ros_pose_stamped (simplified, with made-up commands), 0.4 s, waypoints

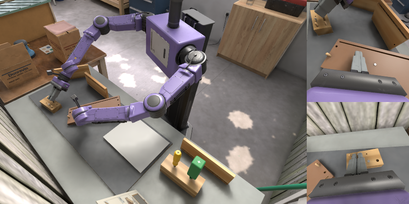R 755 -139 834, 74 36 -57, 44 -90 0, 6. L 614 20 824, -7 -77 -63, -100 8 0, 0. Base. Camera 614 773 1624, -35 -58 -74, -87 48 4
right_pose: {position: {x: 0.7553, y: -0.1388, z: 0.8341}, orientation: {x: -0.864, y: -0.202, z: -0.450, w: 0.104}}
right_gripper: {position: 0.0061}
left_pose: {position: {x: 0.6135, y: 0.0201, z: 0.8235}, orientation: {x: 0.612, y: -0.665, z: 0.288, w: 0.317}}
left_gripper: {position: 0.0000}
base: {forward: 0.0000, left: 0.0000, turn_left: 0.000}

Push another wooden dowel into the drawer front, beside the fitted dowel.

right_pose: {position: {x: 0.7426, y: -0.1204, z: 0.8741}, orientation: {x: -0.851, y: -0.263, z: -0.426, w: 0.158}}
right_gripper: {position: 0.0000}
left_pose: {position: {x: 0.6140, y: 0.0201, z: 0.8157}, orientation: {x: 0.610, y: -0.670, z: 0.285, w: 0.314}}
base: {forward: 0.0000, left: 0.0000, turn_left: -0.001}
